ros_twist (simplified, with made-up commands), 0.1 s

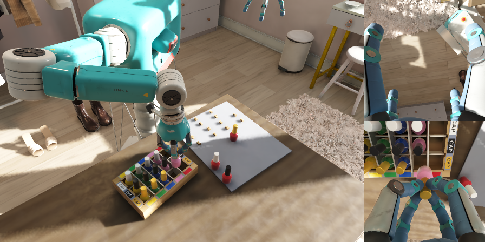R 338 -474 138, 2 0 -100, 94 33 2, 10, tips 0 -10 123, 12 0 123, 0 13 123, -11 0 123. L 476 193 302, 0 0 -100, 0 -100 0, 126, tips 0 73 123, 73 0 123, 0 -73 123, -73 0 123. Base. Camera 518 -907 692, -25 69 -68, 94 33 -1

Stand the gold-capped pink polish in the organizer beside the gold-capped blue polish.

right_twist: {linear: {x: -0.014, y: -0.007, z: -0.048}, angular: {x: -0.01, y: 0.05, z: 0.01}}
right_gripper: {position: 0.000}
right_thumb: {thumb_x: 0.000, thumb_y: 0.000, thumb_z: 0.000}
right_index: {index_x: 0.000, index_y: 0.000, index_z: 0.000}
right_middle: {middle_x: 0.000, middle_y: 0.000, middle_z: 0.000}
right_ring: {ring_x: 0.000, ring_y: 0.000, ring_z: 0.000}
left_twist: {linear: {x: 0.000, y: 0.000, z: 0.000}, angular: {x: 0.00, y: 0.00, z: 0.00}}
left_gripper: {position: 0.126}
left_thumb: {thumb_x: 0.000, thumb_y: 0.000, thumb_z: 0.000}
left_index: {index_x: 0.000, index_y: 0.000, index_z: 0.000}
left_middle: {middle_x: 0.000, middle_y: 0.000, middle_z: 0.000}
left_ring: {ring_x: 0.000, ring_y: 0.000, ring_z: 0.000}
cmd_vel: {linear: {x: 0.000, y: 0.000}, angular: {z: 0.00}}
